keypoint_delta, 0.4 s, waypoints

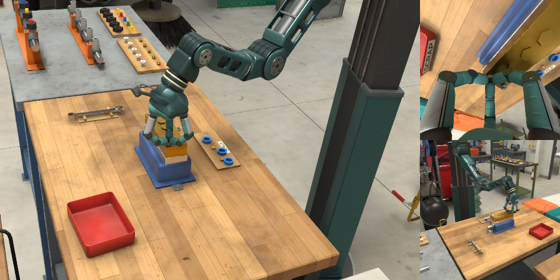R -40 686 1006, 5 100 0, 84 -4 54, 8, tips 0 -12 136, 12 7 137, -9 5 136. Base. Camera 807, 5 55 83, 100 -9 0

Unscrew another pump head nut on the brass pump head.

R497502499496501499505500503t500497500i502501500m498501500 B500500499
